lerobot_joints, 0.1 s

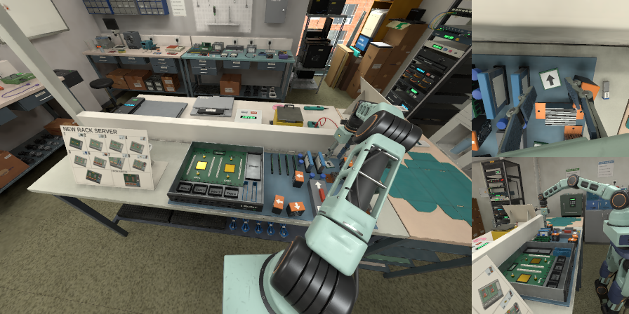R joints 42 65 14 48 -14 68 -39, 570 -405 79, 0 0 -100, 15 -99 0, 64. Torso joints 441. Base. Head -1 47. Camera -1 134 697, 68 -1 -73, -2 -100 0
{"j1.pos": 42.5, "j2.pos": 64.9, "j3.pos": 14.4, "j4.pos": 48.3, "j5.pos": -14.5, "j6.pos": 68.2, "j7.pos": -39.3, "grip.pos": 46, "t1.pos": 440.8, "forward.pos": 0.0, "left.pos": 0.0, "turn_left.pos": 0.0, "pan.pos": -1.0, "tilt.pos": 47.0}

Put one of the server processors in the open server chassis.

{"j1.pos": 42.4, "j2.pos": 66.5, "j3.pos": 14.1, "j4.pos": 48.4, "j5.pos": -14.6, "j6.pos": 66.4, "j7.pos": -39.4, "grip.pos": 46, "t1.pos": 440.8, "forward.pos": -0.1, "left.pos": -0.1, "turn_left.pos": 0.0, "pan.pos": -1.0, "tilt.pos": 47.0}
